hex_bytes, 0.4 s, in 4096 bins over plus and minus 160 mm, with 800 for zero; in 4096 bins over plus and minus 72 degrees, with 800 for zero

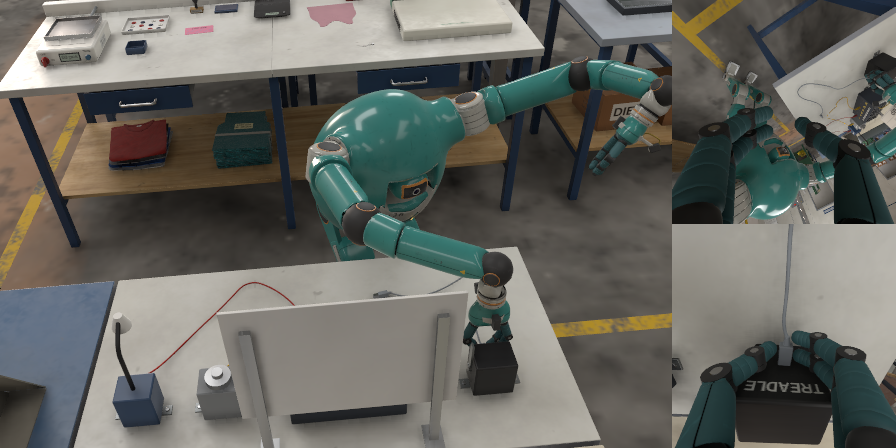R 277 1154 935, 0 100 -4, 98 0 19, 16, tips 0 -17 145, 12 16 146, -12 17 146. L 614 960 1334, -56 82 -16, -34 -40 -85, 23, tips 0 21 146, 12 -20 147, -12 -20 147. Base. Camera 1207, -3 64 77, 100 5 0

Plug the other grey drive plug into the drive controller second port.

8188027D6800800800CCF8008008098007FE80B800800800800800800800800800D11800800800800800800800800800800800800
